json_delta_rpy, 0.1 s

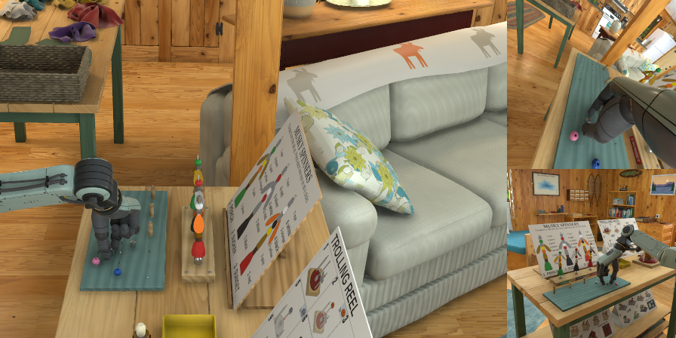R 582 -131 911, -3 2 -100, 65 76 0, 10, tips 20 35 148, 21 77 150, 8 52 89, -14 49 80. Camera 200 -1578 1865, 39 80 -45, 91 -42 5

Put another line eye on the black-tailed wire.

{"arm": {"grip": 0.04, "thumb": {"thumb_x": 0.1, "thumb_y": 1.0, "thumb_z": 0.0}, "index": {"index_x": 1.1, "index_y": -1.0, "index_z": 0.1}}}
